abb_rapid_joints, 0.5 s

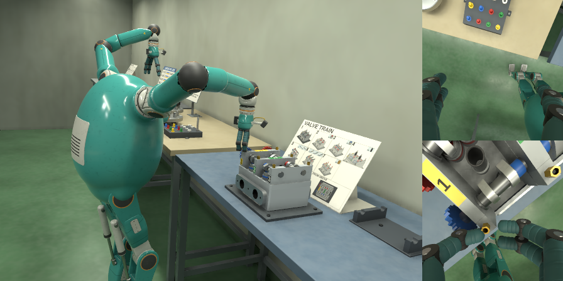R joints 74 123 -71 122 110 -78 158, 272 -473 1034, 1 0 -100, -78 -62 -1, 16, tips 0 -19 131, 12 15 131, -12 13 130. L joints 165 97 -130 94 -60 111 -68, 335 432 1256, 1 0 -100, 0 -100 0, 126, tips 0 75 145, 12 -74 147, -12 -74 147. Torso joints 484. Base. Camera -638 -1468 1400, 58 77 -24, 81 -59 7
T_ROB_R: MoveAbsJ [73.7,123.4,-70.7,122.4,110.2,-78.1,158.3], vmax, fine, tool0;
T_ROB_R: g_MoveTo 16.0;
T_ROB_R: Set_thumb [0.0,-19.0,130.7];
T_ROB_R: Set_index [11.5,14.8,130.6];
T_ROB_R: Set_middle [-11.5,13.3,129.8];
T_ROB_L: MoveAbsJ [165.2,97.1,-130.2,93.9,-60.0,110.5,-67.7], vmax, fine, tool0;
T_ROB_L: g_MoveTo 126.1;
T_ROB_L: Set_thumb [0.0,75.1,145.5];
T_ROB_L: Set_index [11.5,-74.0,146.5];
T_ROB_L: Set_middle [-11.5,-74.0,146.5];
Set_torso [484.4];
Set_base [0.0,0.0,0.0];

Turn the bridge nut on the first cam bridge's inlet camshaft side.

T_ROB_R: MoveAbsJ [73.5,118.2,-68.4,119.1,108.9,-80.3,161.2], vmax, fine, tool0;
T_ROB_R: g_MoveTo 13.8;
T_ROB_R: Set_thumb [0.0,-15.7,129.1];
T_ROB_R: Set_index [11.5,15.4,131.0];
T_ROB_R: Set_middle [-11.5,14.9,130.9];
T_ROB_L: MoveAbsJ [165.0,97.0,-130.2,93.8,-60.0,110.4,-67.9], vmax, fine, tool0;
Set_base [0.3,-0.3,0.0];
